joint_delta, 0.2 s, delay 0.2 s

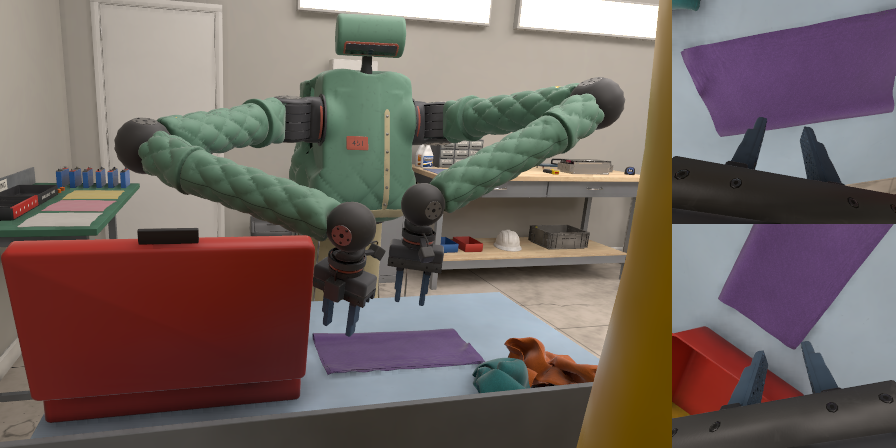R joints 84 45 -98 99 -87 86 97, 751 -229 100, -23 -1 -97, 68 72 -16, 41. L joints 100 20 -118 107 -82 63 -122, 666 -51 112, -9 -2 -100, -39 -92 6, 41. Torso joints 758. Base. Camera 1623 -450 504, -95 23 -22, 22 97 4

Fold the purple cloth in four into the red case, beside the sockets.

R496510499515481477347500 L506434495507446487673500 T499 B500500500
